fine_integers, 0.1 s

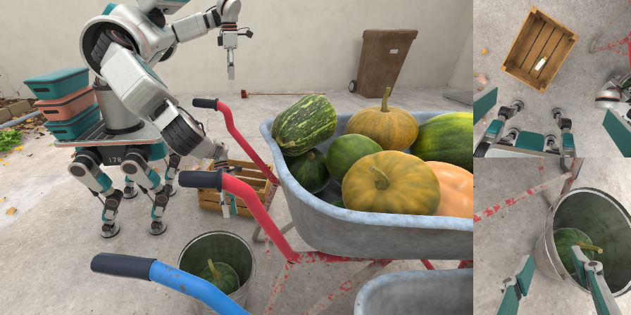R 541 -398 324, 15 -61 -78, -48 -74 48, 56. L 571 -23 792, 0 0 -100, 0 -100 0, 144. Camera 540 -1114 1001, 4 86 -50, 100 -6 -2
54062,-39753,32422,24438,-5597,4001,5596,57093,-2349,79162,-31413,-28,-9,14399

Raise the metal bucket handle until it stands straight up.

54628,-41191,30422,24345,-5850,4085,5596,57093,-2369,79181,-31415,-28,-6,14400
